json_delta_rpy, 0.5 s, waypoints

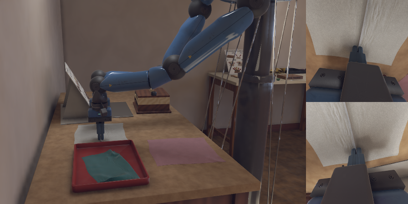R 589 -208 15, 0 0 -100, 99 -12 0, 2. L 609 -29 14, 0 0 -100, -99 13 0, 2. Base. Camera 745 1163 460, -29 -93 -24, -96 29 1

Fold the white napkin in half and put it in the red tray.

{"right": {"position": {"x": -0.8, "y": 0.4, "z": 29.9}, "rotation": {"roll": -0.3, "pitch": -0.4, "yaw": 0.4}, "grip": 0.00}, "left": {"position": {"x": -0.4, "y": -0.1, "z": 29.9}, "rotation": {"roll": -0.2, "pitch": 0.0, "yaw": 0.3}, "grip": 0.00}, "base": {"forward": -0.4, "left": -0.5, "turn_left": 0.0}}
